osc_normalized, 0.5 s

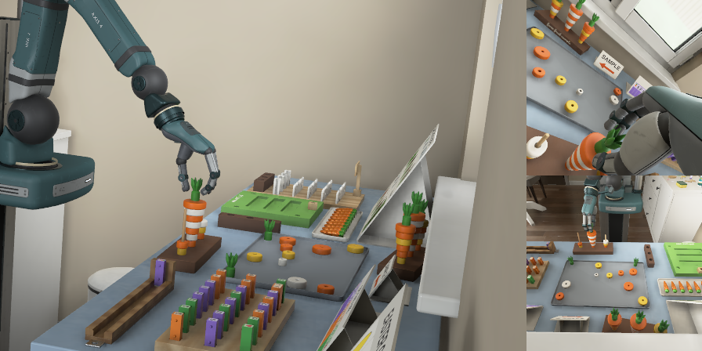R 489 -100 152, 6 -2 -100, 96 -26 6, 34, tips 16 22 124, 25 70 125, 7 72 125. Base. Camera 1015 -1806 515, -22 96 -18, 97 24 10

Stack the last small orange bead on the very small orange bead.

[0.037, 0.033, 0.349, 0.001, 0.000, 0.029, 0.28, -0.006, 0.006, 0.004, -0.003, -0.007, 0.001, 0.001, -0.008, 0.001, 0.000, 0.000, 0.000]
